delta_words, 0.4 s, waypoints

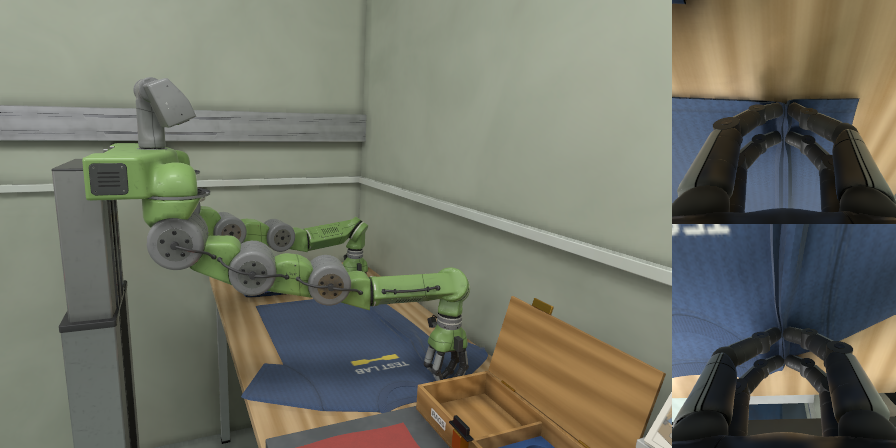R 290 635 1051, 1 100 0, 94 -1 34, 0, tips 18 -10 145, 18 7 144, -18 8 144, -18 -8 144. L 80 636 1620, 0 100 0, 94 0 35, 3, tips 19 11 145, 18 -8 144, -18 -9 144, -18 9 144. Base. Camera 650, 0 22 98, 100 -2 0

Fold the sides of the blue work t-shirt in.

R up 17 tipaway 0 close 1t500522488i500471482m500470481r500530481 L right 1 up 17 tipaway 0 close 3t500479489i500529483m500529483r500471483 B500500500
